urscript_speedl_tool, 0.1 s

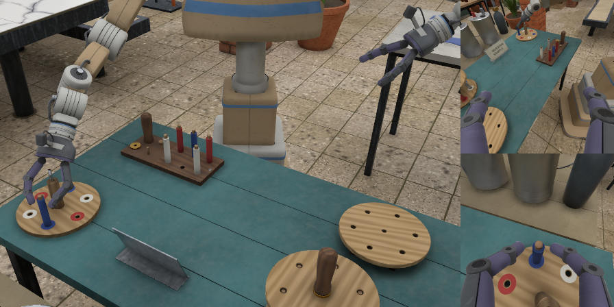R -425 690 816, -19 66 -73, -97 -1 25, 35, tips 0 -26 146, 0 26 147. L 339 457 1018, -82 56 -6, -4 5 100, 126, tips 0 75 146, 0 -74 147. Base. Camera 776, 0 57 82, 100 0 0

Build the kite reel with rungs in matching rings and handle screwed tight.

speedl(in_tool([0.094, -0.009, -0.099, 0.22, 0.01, -0.19]), a=5) # right
rq_move(184) # right
set_thumb([0.000, 0.000, 0.000]) # right
set_index([0.000, 0.000, 0.000]) # right
speedl(in_tool([0.000, 0.000, 0.000, 0.00, 0.00, 0.00]), a=5) # left
rq_move(0) # left
set_thumb([0.000, 0.000, 0.000]) # left
set_index([0.000, 0.000, 0.000]) # left
set_base([0.000, 0.000, 0.00])
